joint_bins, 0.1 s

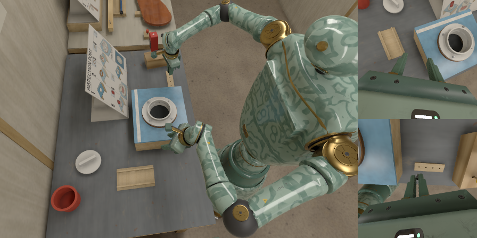R joints 49 69 -61 99 101 -94 -141, 413 -418 144, 1 0 -100, 30 -95 1, 8. L joints 85 25 -102 109 65 -72 -96, 478 5 213, 48 -29 -83, -55 -83 -3, 50. Torso joints 421. Base. Camera 547 392 1091, -13 -48 -87, -99 14 7

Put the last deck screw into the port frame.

133 122 126 136 129 119 132 0 128 128 128 128 128 128 128 115 128 128 128 128
